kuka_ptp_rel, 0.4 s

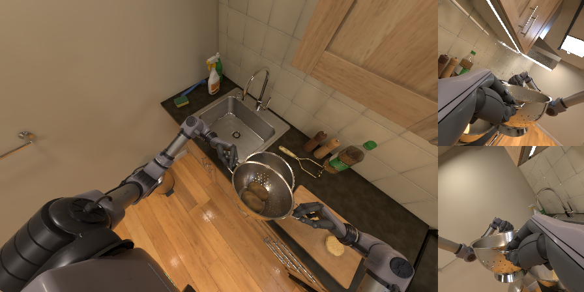R joints 13 25 100 115 -92 3, 399 -143 1187, -65 73 -23, 69 69 24, 0, tips 14 47 123, 21 50 125, 5 46 124, -12 43 56, -28 40 51. L joints 12 24 101 115 -91 2, 398 140 1186, -64 -73 -22, -69 68 -24, 0, tips 13 -46 122, 21 -50 125, 5 -48 124, -12 -43 56, -28 -40 51. Torso joints 717. Base. Camera 210 41 1732, 37 31 -88, 63 -77 0

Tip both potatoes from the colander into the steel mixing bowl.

R: PTP_REL {A1 0.57, A2 -1.31, A3 -3.94, A4 0.42, A5 -1.29, A6 13.91}
L: PTP_REL {A1 0.80, A2 -1.37, A3 -4.04, A4 0.36, A5 -1.59, A6 13.96}
